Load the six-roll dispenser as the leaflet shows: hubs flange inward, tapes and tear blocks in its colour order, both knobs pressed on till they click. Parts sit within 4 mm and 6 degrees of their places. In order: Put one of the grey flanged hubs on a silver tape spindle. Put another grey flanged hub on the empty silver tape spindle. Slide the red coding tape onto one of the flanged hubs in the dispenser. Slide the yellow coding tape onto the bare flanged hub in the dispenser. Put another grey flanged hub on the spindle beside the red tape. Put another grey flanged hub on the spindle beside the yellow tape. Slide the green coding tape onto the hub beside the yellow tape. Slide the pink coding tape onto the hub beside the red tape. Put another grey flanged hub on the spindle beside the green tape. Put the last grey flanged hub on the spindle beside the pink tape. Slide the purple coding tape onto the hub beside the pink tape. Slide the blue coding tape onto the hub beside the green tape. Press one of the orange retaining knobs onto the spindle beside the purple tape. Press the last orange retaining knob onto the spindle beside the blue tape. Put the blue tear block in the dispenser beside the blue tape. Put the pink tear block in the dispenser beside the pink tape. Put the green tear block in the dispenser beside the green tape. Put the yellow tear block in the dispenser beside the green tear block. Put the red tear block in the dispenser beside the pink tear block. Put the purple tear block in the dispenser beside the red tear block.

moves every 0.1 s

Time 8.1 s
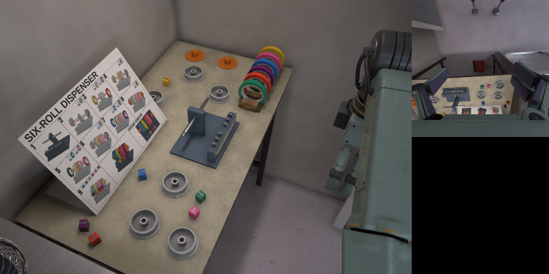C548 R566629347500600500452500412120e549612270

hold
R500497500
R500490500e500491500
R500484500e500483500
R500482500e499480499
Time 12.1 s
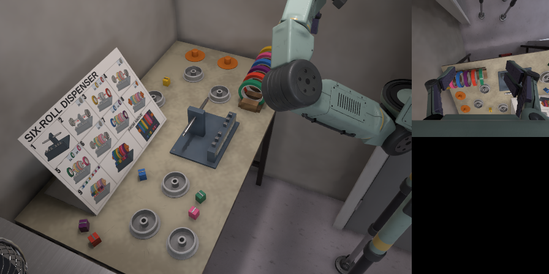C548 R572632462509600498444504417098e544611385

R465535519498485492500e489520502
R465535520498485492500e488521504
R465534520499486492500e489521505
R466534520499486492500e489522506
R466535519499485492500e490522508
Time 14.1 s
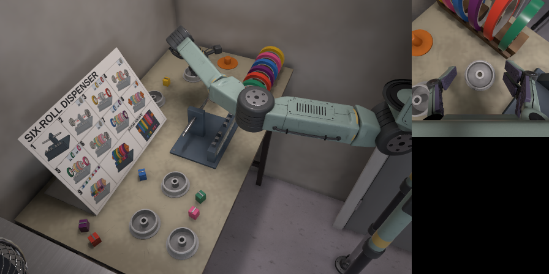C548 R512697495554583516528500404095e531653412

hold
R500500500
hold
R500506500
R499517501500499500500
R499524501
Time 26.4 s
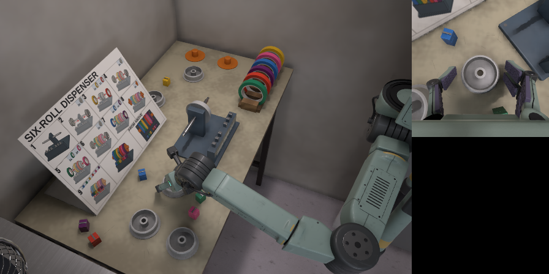C548 R475707393470583548585500553095e573669322

R500500500500500500460
R500500500500500500460
R500500500500500500460
R500500500500500500460
R500500500500500500460
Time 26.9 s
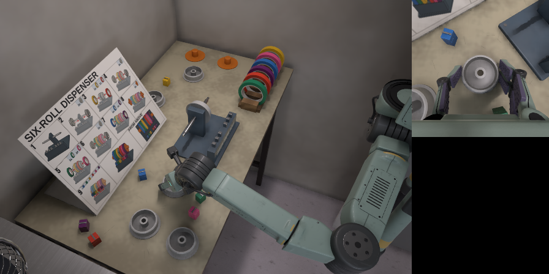C548 R475707393470583548585500553075e573669322

R500500500500500500460
R500500500500500500490
R500500500500500500490
R500498500500500500490
R500488500
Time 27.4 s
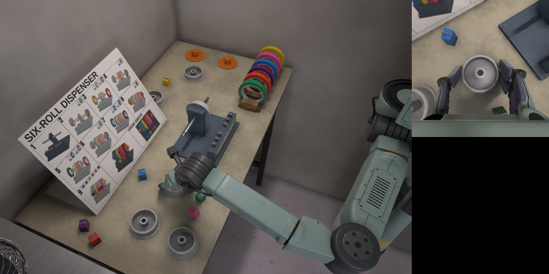C548 R476706393470583548585500553074e573669322

R500479500501500499500
R500481501503498496500
R500490503505496493500
R500495505507494489500
R500496506508492487500
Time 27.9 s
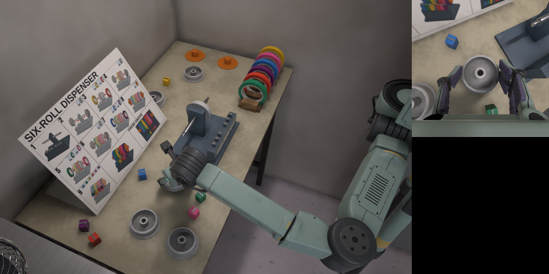C548 R476700395477582552580485558074e570666323

R500496506509491487500
R500496507509491486500
R501497507509491486500
R501497506509491487500
R501497506510491487500
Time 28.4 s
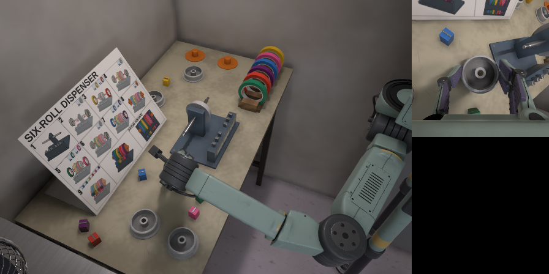C548 R476698398487578562565460565074e566667326

R500496506510492486500
R500497506509492486500
R500497505509491486500
R500496505509491486500
R500496506509491486500
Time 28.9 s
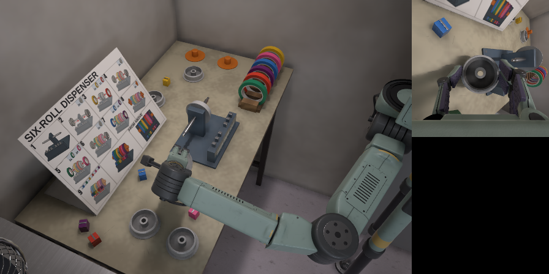C548 R476696401495567574538433564074e564669328

R500497506509491487500
R501497506509491487500
R500496505510491486500
R500496505510492486500
R500496506510492486500
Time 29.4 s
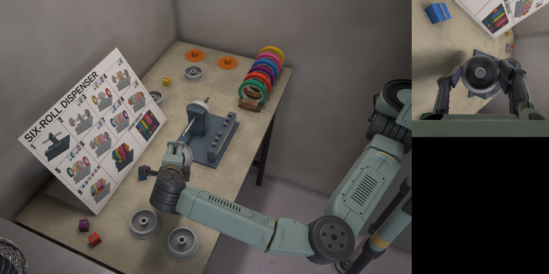C548 R476694404498554584509416554074e564673329

R500496506509491487500
R500496505509491487500
R500496505509491486500
R500496506509492486500
R500496506509491486500
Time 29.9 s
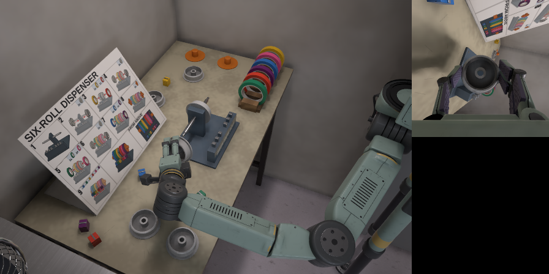C548 R476692407496542591482410541074e565678329

R500496506510491486500
R500496506510492486500
R500497506508493489500
R501498506506494491500
R504499510504496494500
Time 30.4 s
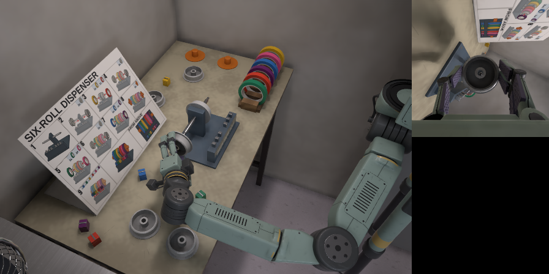C548 R476690411491529595456413522074e568683328

R506500514502498497500
R505501511
hold
hold
R501500504
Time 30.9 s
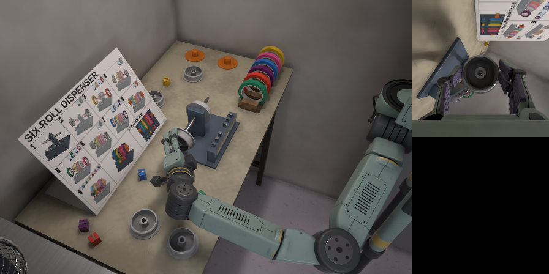C548 R478690414490528596455413520074e569684328

R503500509
R505501511
R505500510
R505500509
R505500509
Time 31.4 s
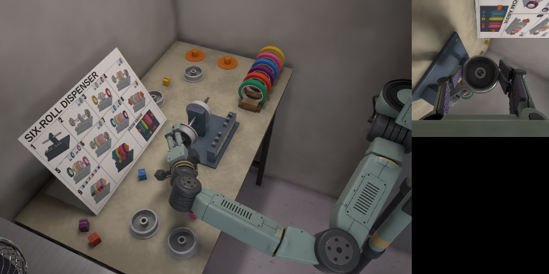C548 R480691419490528596455413520074e570684328

hold
R501500502
hold
hold
R505500510
R509500520
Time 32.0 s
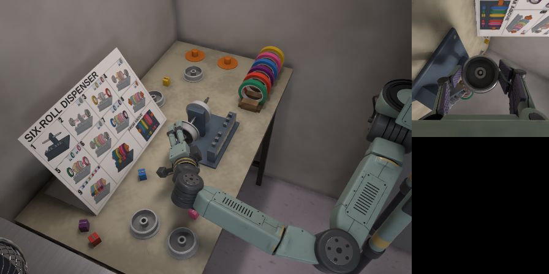C548 R482691423490528596455413520074e570685328

R512500526
R512500525
R510500522
R508500517
R506500513
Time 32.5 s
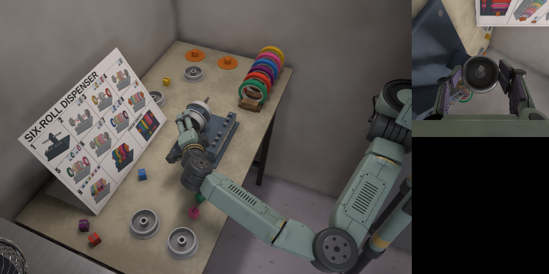C548 R487691434490528596455413521074e569685328

R504500509500500500516
hold
hold
hold
hold
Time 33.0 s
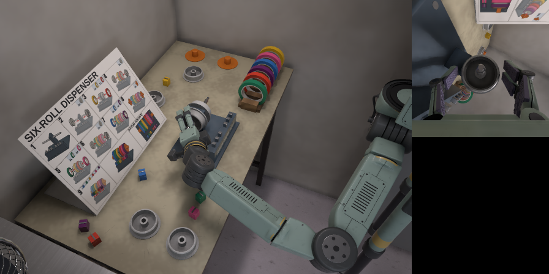C548 R488691436490528596455413521091e569685329

hold
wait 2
R502495488
R504490477500501501500
R507486479499504503500
R510484492497508505500
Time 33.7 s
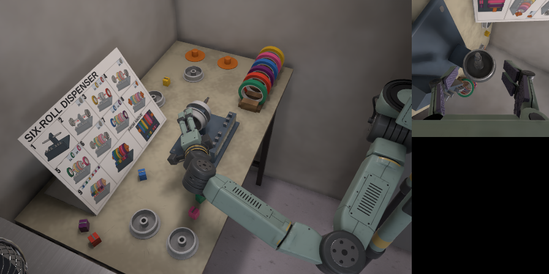C548 R490686429493529596458412523091e572683326

R514479502496512508500
R517475506496514510500
R518474508496515511500
R518475509495516511500
R518476510495516511500
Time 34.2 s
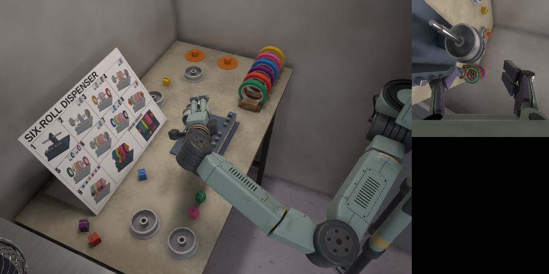C548 R499673433511537592483409539091e566675328

R518478510495515510529
R517481512496515510500
R516484514496515511500
R516487516496516511500
R516490517495516511500
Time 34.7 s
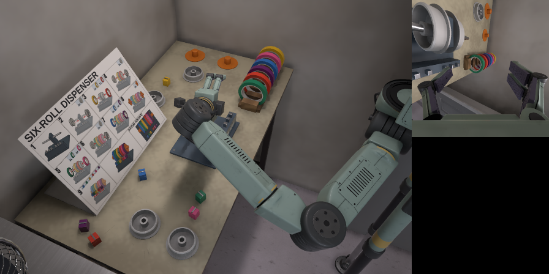C548 R507665439526547584510412546109e558666333

R516493518495515511500
R515496520495515511500
R514497520496515510500
R514498519496515510500
R513498518495515511500
